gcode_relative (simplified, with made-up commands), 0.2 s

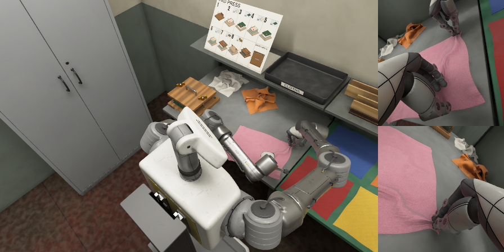R 730 -18 804, 0 0 -100, 26 97 0, 0, tips 17 42 136, 25 52 135, 8 52 135, -11 46 60. L 515 -16 813, 0 0 -100, -85 -52 0, 30, tips 15 -27 134, 26 -74 135, 7 -74 135, -11 -44 71. Base. Camera -159 -349 2050, 37 53 -76, 71 -69 -14

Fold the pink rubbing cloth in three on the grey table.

T2 G91 G1 X-0.6 Y-6.4 Z0.9 A0.1 B0.1 C0.4 S31.2
